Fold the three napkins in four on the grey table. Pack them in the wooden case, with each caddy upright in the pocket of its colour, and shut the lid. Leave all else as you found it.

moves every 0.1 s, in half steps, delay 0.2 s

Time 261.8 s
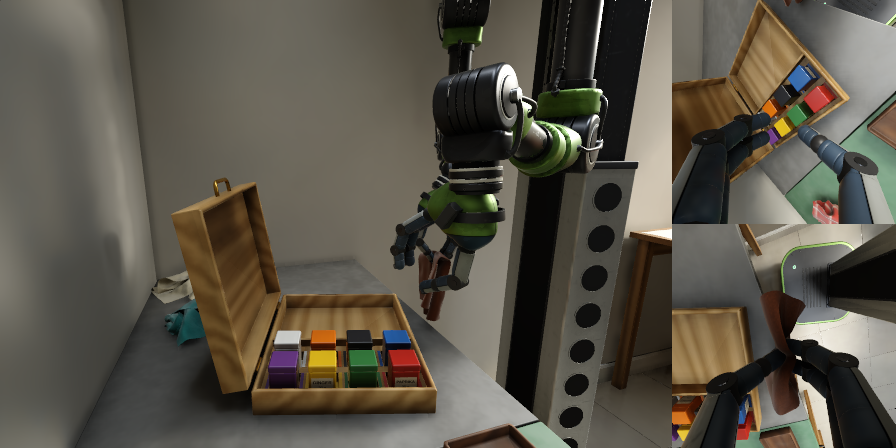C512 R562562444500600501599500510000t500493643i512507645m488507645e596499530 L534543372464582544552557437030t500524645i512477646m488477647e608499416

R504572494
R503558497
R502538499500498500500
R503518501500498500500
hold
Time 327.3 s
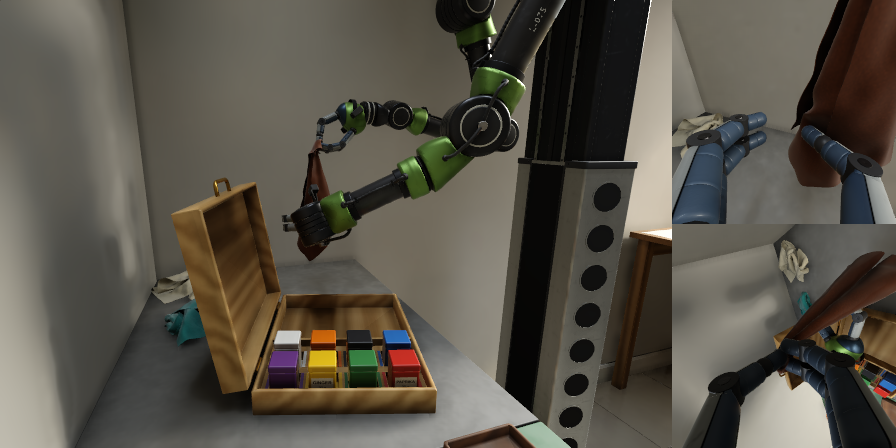C512 R495498489428559464565576494000t500495642i512505645m488506645e629492533 L481548480450519584586500551038t500528646i512473647m488473647e567491416

L495498527
L495498527
L496498525
L496498518
hold
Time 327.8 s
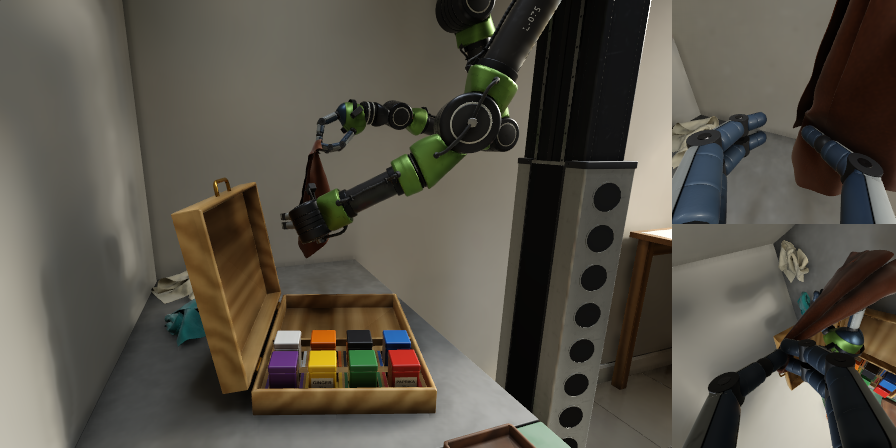C512 R495498489428559464565576494000t500495642i512505645m488506645e629492533 L479548485450519584586500551038t500528646i512473647m488473647e564490418

hold
hold
L503498501
hold
hold
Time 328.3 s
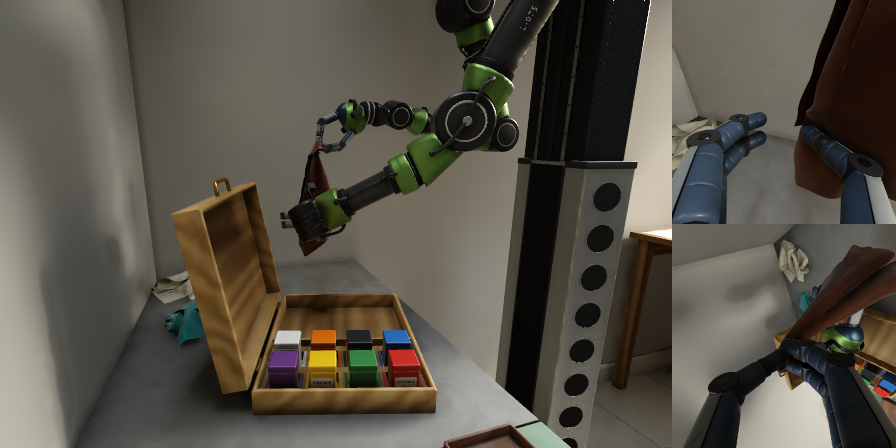C512 R495498489428559464565576494000t500495642i512505645m488506645e629492533 L478548487450519584586500551038t500528646i512473647m488473647e562489419

hold
hold
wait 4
L504500492499502504500
L507500485495502510500
L511500473491504516500
